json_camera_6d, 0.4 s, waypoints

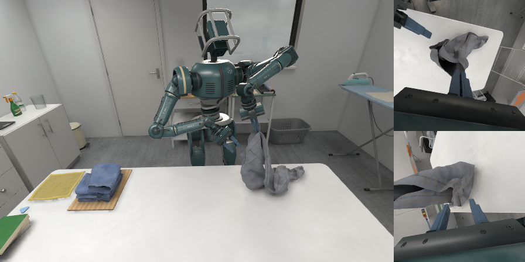R 218 95 1113, 71 70 -6, -60 65 47, 46. L 297 -12 971, 38 84 40, 92 -29 -27, 2. Base. Camera 803, -4 -89 -46
{"right": {"position": [0.218, 0.095, 1.113], "rotation": [-0.365, 0.299, -0.882, -0.602, 0.646, 0.469], "gripper": 0.046}, "left": {"position": [0.297, -0.012, 0.971], "rotation": [0.111, -0.469, 0.876, 0.919, -0.287, -0.270], "gripper": 0.002}, "base": [0.000, 0.000, 0.000]}

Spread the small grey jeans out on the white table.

{"right": {"position": [0.232, 0.094, 1.110], "rotation": [-0.562, 0.392, -0.729, -0.509, 0.531, 0.678], "gripper": 0.043}, "left": {"position": [0.296, -0.013, 0.970], "rotation": [0.110, -0.466, 0.878, 0.920, -0.286, -0.268], "gripper": 0.000}, "base": [0.000, 0.000, 0.000]}
